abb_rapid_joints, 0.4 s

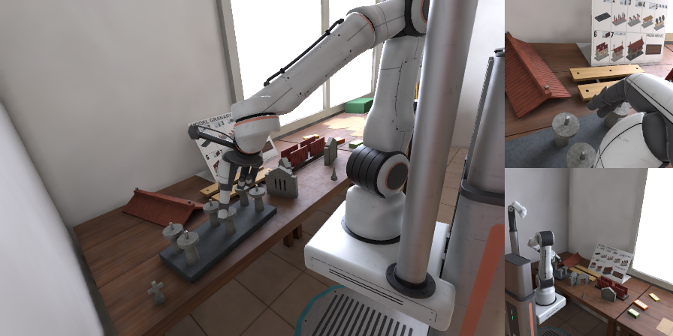R joints -63 -16 134 -68 78 115, 373 268 933, 24 24 -94, 70 -72 0, 136, tips 22 -16 175, 34 149 177, 9 149 178, -14 57 94, -31 56 84. Torso joints 387. Base. Camera -101 631 1255, 64 -67 -38, -75 -65 -13
MoveAbsJ [-63.5,-16.3,134.1,-67.9,78.0,115.0], vmax, fine, tool0;
g_MoveTo 136.3;
Set_thumb [21.6,-15.8,175.2];
Set_index [33.9,148.6,176.8];
Set_middle [9.2,148.6,177.6];
Set_ring [-13.7,57.3,93.9];
Set_little [-30.6,55.7,84.2];
Set_torso [387.1];
Set_base [0.0,0.0,0.0];

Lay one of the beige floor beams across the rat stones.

MoveAbsJ [-55.7,-17.7,130.2,-65.3,74.4,101.9], vmax, fine, tool0;
g_MoveTo 111.9;
Set_thumb [21.7,0.7,176.5];
Set_index [33.8,129.3,177.8];
Set_middle [9.1,130.9,177.6];
Set_ring [-13.7,57.5,93.9];
Set_little [-30.4,55.6,84.2];
Set_base [-0.2,0.2,0.0];
